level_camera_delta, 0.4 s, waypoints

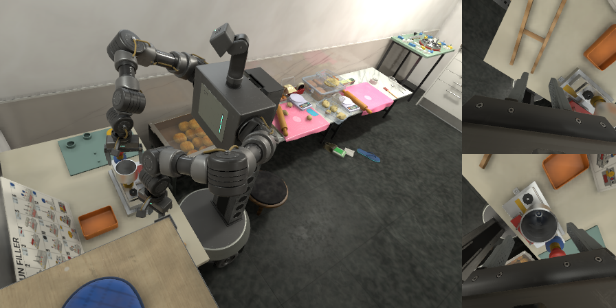R -270 870 749, 0 100 0, -97 0 -23, 103. L -117 916 549, 0 100 0, -85 0 53, 41. Base. Camera 1118, 12 71 70, 99 -17 0

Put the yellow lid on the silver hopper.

R484467536501500500490 L500500500 B500500500
